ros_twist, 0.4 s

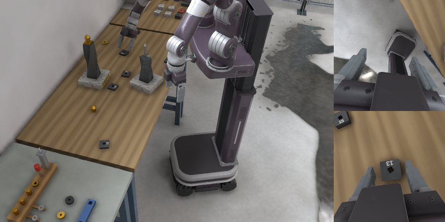R 494 -415 41, 38 55 -74, 82 -57 0, 65. L 302 357 323, 1 0 -100, 29 -96 0, 94. Base. Camera 496 1361 1224, -11 -70 -71, -99 14 2

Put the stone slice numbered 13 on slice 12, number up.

right_twist: {linear: {x: 0.018, y: 0.022, z: -0.050}, angular: {x: 0.00, y: 0.00, z: -0.02}}
right_gripper: {position: 0.065}
left_twist: {linear: {x: 0.000, y: 0.000, z: 0.000}, angular: {x: 0.00, y: 0.00, z: 0.00}}
left_gripper: {position: 0.094}
cmd_vel: {linear: {x: 0.000, y: 0.000}, angular: {z: 0.000}}
